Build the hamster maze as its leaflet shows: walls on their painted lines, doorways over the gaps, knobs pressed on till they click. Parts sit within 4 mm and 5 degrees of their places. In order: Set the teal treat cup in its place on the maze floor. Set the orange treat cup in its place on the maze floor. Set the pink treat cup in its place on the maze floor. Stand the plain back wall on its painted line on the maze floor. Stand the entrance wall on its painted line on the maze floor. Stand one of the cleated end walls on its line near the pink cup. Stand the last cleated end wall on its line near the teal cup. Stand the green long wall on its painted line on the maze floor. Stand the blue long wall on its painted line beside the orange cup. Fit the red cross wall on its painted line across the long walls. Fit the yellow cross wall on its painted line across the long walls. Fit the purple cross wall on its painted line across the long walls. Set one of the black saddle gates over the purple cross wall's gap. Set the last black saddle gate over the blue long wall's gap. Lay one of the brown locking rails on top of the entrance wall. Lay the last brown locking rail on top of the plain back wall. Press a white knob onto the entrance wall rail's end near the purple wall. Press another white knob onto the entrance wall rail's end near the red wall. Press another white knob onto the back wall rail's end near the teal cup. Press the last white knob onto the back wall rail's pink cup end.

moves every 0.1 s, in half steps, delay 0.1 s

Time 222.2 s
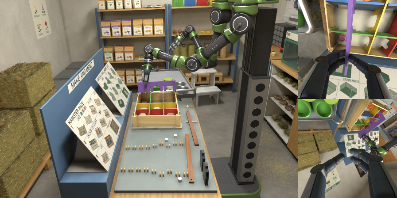C524 R543618775437551442547466419012t500485645i512514646m488514647e619640736 L488657672484598510495510401000t500508644i512492646m488492646e572613640

hold
hold
hold
L501506504
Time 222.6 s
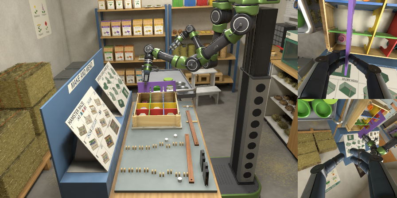C524 R543618774437551442547466419012t500485645i512514646m488514647e619640736 L488657671484598511495510401000t500508644i512492646m488492646e572613640

R503498497 L500514503
L500520503
L500518503
L501514501
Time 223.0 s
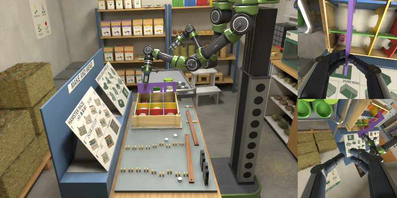C524 R543618774437551442547466419012t500485645i512514646m488514647e619640736 L488660672484598510495510401000t500508644i512492646m488492646e572613640

hold
hold
hold
hold
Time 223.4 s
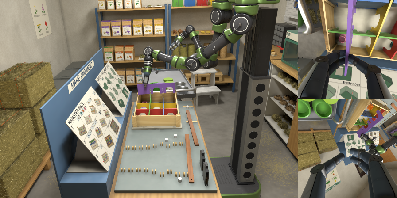C524 R543618774437551442547466419012t500485645i512514646m488514647e619640736 L487661673484598510495510401000t500508644i512492646m488492646e572613641

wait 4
L501498499
hold
L506500497501502504500
L507502496503502509500
L511506495507502513500
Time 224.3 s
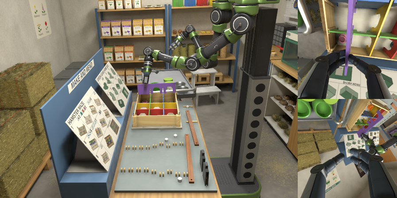C524 R543618774437551442547466419012t500485645i512514646m488514647e619640736 L487661673484598511495510401000t500508644i512492646m488492646e572613641

L511504495507502516500
L511504495
L507504496503500506500
L503506497
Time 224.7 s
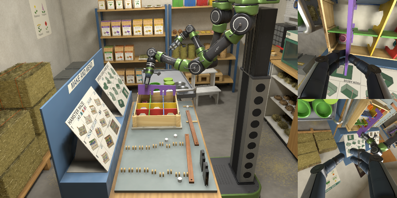C524 R543618774437551442547466419012t500485645i512514646m488514647e619640736 L489662672476596514493512401000t500508644i512492646m488492646e577619638

L500512497
L500514497
L503514497
L506512497
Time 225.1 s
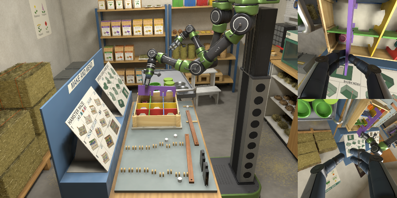C524 R543618774437551442547466419012t500485645i512514646m488514647e619640736 L489664672475596514493513401000t500508644i512492646m488492646e578619638

L504510499
L503512497500500497500t500471482i500529481m500529482
L500514497500500494500
L499516499499500493500
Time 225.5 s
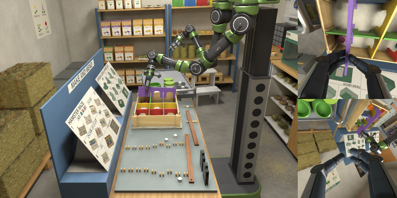C524 R543618774437551442547466419012t500485645i512514646m488514647e619640736 L489667672476596514493513401000t500508644i512492646m488492646e578619638

L497516497499500493500
L497518497499500493500
L497516497502500493500
L499514499
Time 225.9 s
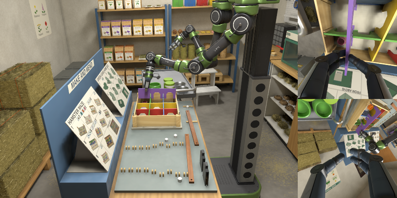C524 R543618774437551442547466419012t500485645i512514646m488514647e619640736 L488671672481597514494513401000t500508644i512492646m488492646e575617639

L500512497
hold
hold
hold
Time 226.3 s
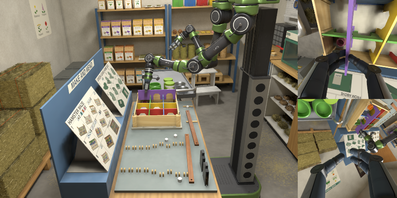C524 R543618774437551442547466419012t500485645i512514646m488514647e619640736 L488673672482597514494514401000t500508644i512492646m488492646e574616638

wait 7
L503496497
hold
hold
hold
hold
L503500497499500501500
L503510497
L503522497
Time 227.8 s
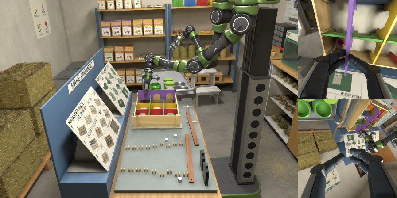C524 R543618774437551442547466419012t500485645i512514646m488514647e619640736 L488673672481597514494513401000t500508644i512492646m488492646e575616639

L503536497
L503546497
L503552497
L503552497
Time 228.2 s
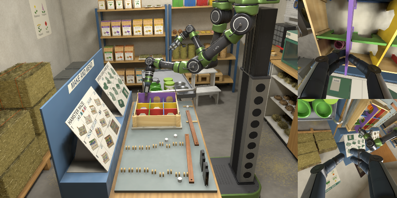C524 R543618774437551442547466419012t500485645i512514646m488514647e619640736 L488680672481597514494513401000t500508644i512492646m488492646e574616639

L503544497
L503534497
L503520497
L503510497
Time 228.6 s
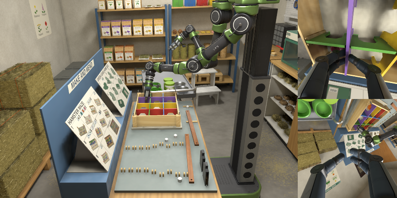C524 R543618774437551442547466419012t500485645i512514646m488514647e619640736 L488688672481597514494513401000t500508644i512492646m488492646e573615639

hold
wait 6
Lt500485493i500516492m500516492
Lt500499500i500501500m500501500
Lt500501500i500499500m500499500
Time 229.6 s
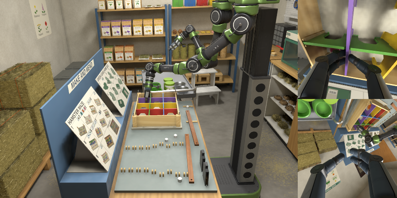C524 R543618774437551442547466419012t500485645i512514646m488514647e619640736 L488689672481597514494513401001t500510645i512492646m488492646e573615639

Lt500502500i500497500m500497500
Lt500503499i500497499m500497499
hold
hold
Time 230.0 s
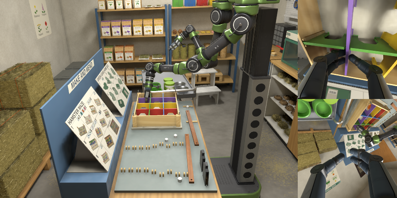C524 R543618774437551442547466419012t500485645i512514646m488514647e619640736 L488689672481597514494513401007t500513644i512488646m488489646e573615639

Lt500501501i500498501m500498501
R502498496t500496500i500505500m500505500 L501494499t500502501m500498501
R492504491501498499500t500494500i500506500m500507500 L503482497i500498501m500498501
R478510482502494496500m500506500 L503464497
R453524465503488492500 L498434489503498500500
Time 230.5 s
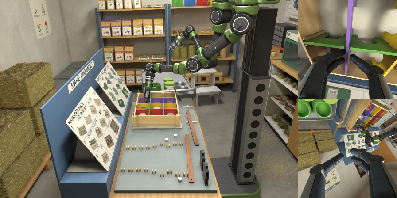C524 R542618774437552442548466419018t500482645i512517646m488517647e619640736 L488688672481597514494513401011t500514645i512487647m488487646e573615639

R431534447503484489500 L489406477506494500500m500499500
R410546425505480485500i500501500 L473386448514484500500
R402554408508476482500 L461378418521474502500
R403558394511474479500 L448376384530466505500
